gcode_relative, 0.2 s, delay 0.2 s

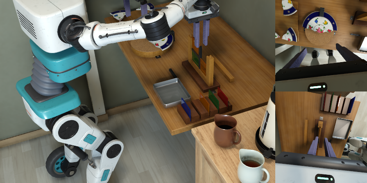R 502 -396 197, 0 1 -100, -96 28 1, 26. L 434 -21 182, 0 0 -100, 0 -100 0, 128. Base. Camera -470 -1482 1131, 40 67 -63, 82 -57 -9

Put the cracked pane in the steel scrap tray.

T1 G91 G1 X-0.3 Y-1.1 Z-34.7
